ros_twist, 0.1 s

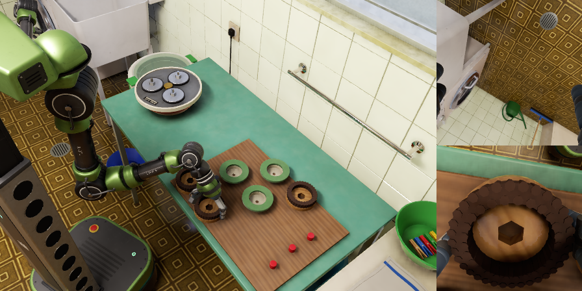R 251 -522 851, 0 0 -100, 14 99 0, 100, tips 0 -58 146, 12 59 147, -12 60 147. L 532 685 953, 33 34 -88, -94 6 -33, 126, tips 0 75 145, 12 -74 147, -12 -74 147. Base. Camera -372 -949 1981, 58 36 -73, 53 -85 0

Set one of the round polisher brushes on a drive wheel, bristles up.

right_twist: {linear: {x: -0.001, y: 0.001, z: 0.113}, angular: {x: 0.00, y: 0.00, z: 0.00}}
right_gripper: {position: 0.086}
right_thumb: {thumb_x: 0.000, thumb_y: 0.000, thumb_z: 0.000}
right_index: {index_x: 0.000, index_y: 0.000, index_z: 0.000}
right_middle: {middle_x: 0.000, middle_y: 0.000, middle_z: 0.000}
left_twist: {linear: {x: 0.000, y: 0.000, z: 0.000}, angular: {x: 0.00, y: 0.00, z: 0.00}}
left_gripper: {position: 0.126}
left_thumb: {thumb_x: 0.000, thumb_y: 0.000, thumb_z: 0.000}
left_index: {index_x: 0.000, index_y: 0.000, index_z: 0.000}
left_middle: {middle_x: 0.000, middle_y: 0.000, middle_z: 0.000}
cmd_vel: {linear: {x: 0.000, y: 0.000}, angular: {z: 0.00}}
